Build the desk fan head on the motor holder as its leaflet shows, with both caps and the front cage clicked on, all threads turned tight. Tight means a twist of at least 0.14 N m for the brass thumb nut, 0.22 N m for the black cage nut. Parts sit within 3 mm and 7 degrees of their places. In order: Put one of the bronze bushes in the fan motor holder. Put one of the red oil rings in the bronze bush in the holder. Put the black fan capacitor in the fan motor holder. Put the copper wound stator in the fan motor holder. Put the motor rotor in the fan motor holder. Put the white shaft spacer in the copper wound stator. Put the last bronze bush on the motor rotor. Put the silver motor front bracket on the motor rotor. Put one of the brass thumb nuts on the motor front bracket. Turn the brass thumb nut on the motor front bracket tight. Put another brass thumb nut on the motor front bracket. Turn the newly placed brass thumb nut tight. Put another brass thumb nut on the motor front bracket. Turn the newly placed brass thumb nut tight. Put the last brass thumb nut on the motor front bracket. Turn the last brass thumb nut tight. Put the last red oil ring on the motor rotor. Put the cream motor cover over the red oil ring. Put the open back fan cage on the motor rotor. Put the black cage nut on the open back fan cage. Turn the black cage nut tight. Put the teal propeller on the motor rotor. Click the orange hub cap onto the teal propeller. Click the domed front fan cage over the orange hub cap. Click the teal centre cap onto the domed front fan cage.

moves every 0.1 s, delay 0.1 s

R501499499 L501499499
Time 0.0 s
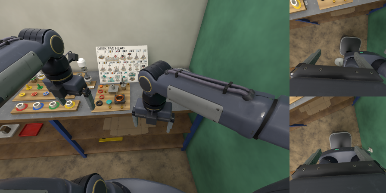C546 R510610315500600500598500481110e564537260 L440595329500600500598500481110e433540251

R509500501 L505502502
R521500504 L513507508
R536501508 L522513515
R547502510 L529518519
R553501512 L533521522
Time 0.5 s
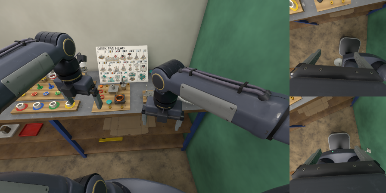C546 R520610318500600500598500481110e568537258 L446599334500600500598500481110e432540255

R554501512 L534521523
R553501512 L533520523
R553502511 L532520523
R554501512 L528518520
R554501512 L522513515
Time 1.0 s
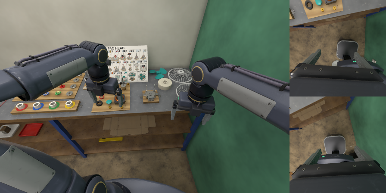C546 R548611325500600500598500481110e577538254 L464611346500600499598500481110e429541275

R554501512 L513507507
R552501511 L505502502
R552501511
R554502512
R552502512
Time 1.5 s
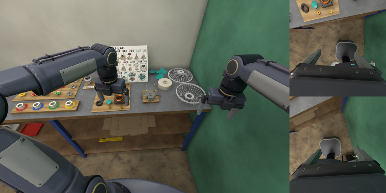C546 R577612332500600500598500481110e580539254 L468613350500600500598500481110e430543282

R552501512
R552501512
R554501512
R545501510
R535501507
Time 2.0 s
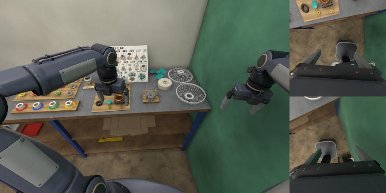C546 R605613339499600499598500481110e583542264 L468613350500600500598500481110e430542282

R522500504
R509500501
R507499501
hold
hold
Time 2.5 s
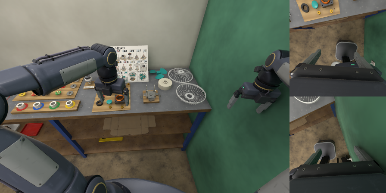C546 R612614341500600500598500480108e585544268 L468613350500600500598500481110e431542283

hold
hold
L503499498
R507499500 L504499498
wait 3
R497499499
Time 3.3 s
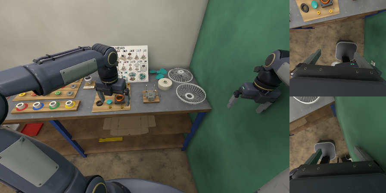C546 R612614341500600500598500480108e585544268 L469613349500600500598500481110e431543283

R487499499
R472499497
R463499495
R466498495
R477499497
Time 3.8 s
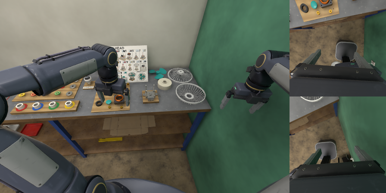C546 R601614340500600500598500481110e582542265 L468613349500600500598500481110e430542282

R488499499
hold
L500499499
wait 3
R500499498
hold
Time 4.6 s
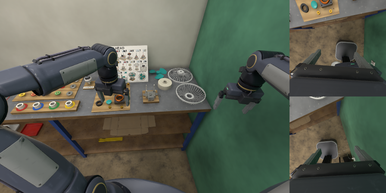C546 R595613339500600500598500481110e581541263 L469613349500600500598500481110e430542282

R499499498
hold
hold
hold
B503500501
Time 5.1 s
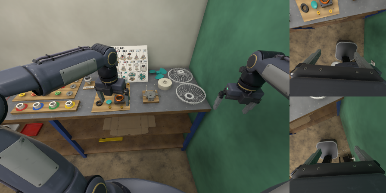C546 R595613339500600500598500481110e581541263 L469613349500600500598500481110e430542282

B510500505
B520499510
R500501501500501500500 B531498514
B542498519
B551499523
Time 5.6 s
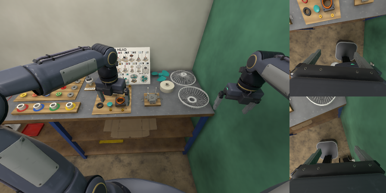C546 R595613339500600500598500480110e581541261 L469613350500600500598500481110e430543281

B558499527
B562499528
R500499499 B565498530
B568498532
B567499531
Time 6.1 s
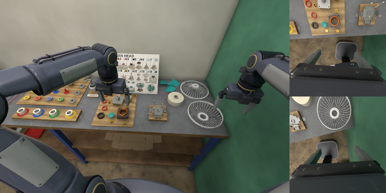C546 R595613339500600500598500480110e581541259 L469613349500600500598500481110e429542280

B567499530
B561498528
B557498527
B549499523
B540499518
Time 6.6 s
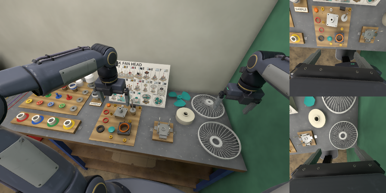C546 R595614339500600500598500480110e581541259 L468613349500600500598500481110e429542279

B530499514
B519499509
hold
hold
hold
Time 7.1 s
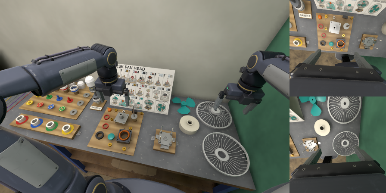C546 R595613338500600500598500480110e581541262 L468613349500600500598500481110e430542281

hold
hold
L495507505500495500460
L489514510500490500460
L484522515500485500460
